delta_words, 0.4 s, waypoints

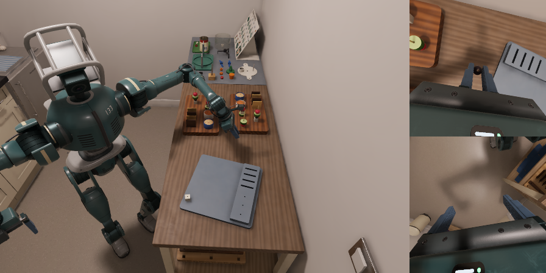R -580 778 332, 0 100 0, 72 0 70, 110. L 165 885 928, 50 86 -6, -11 0 -99, 19. Base. Camera 1011, 0 70 72, 100 0 0

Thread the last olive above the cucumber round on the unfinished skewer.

R right 0 L right 14 up 36 away 156 tipaway 1 ccw 4 close 2 B500500500
